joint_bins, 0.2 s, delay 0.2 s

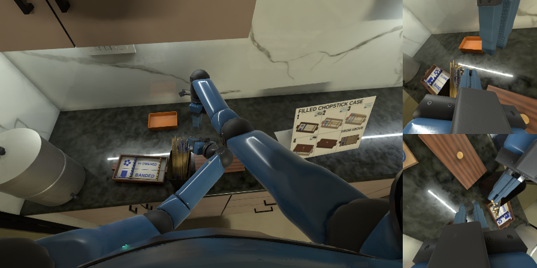R joints -15 51 36 10 -102 134, 614 -38 1028, -29 9 -95, -83 46 30, 20. L joints -47 16 74 -59 -85 53, 540 -4 1004, 69 51 -51, 26 -83 -49, 5. Torso joints 833. Base. Head -6 57. Camera 100 -8 1745, 54 -5 -84, -10 -100 0

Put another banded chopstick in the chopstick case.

128 128 128 128 128 128 55 149 123 162 183 133 80 0 128 128 128 128 128 128
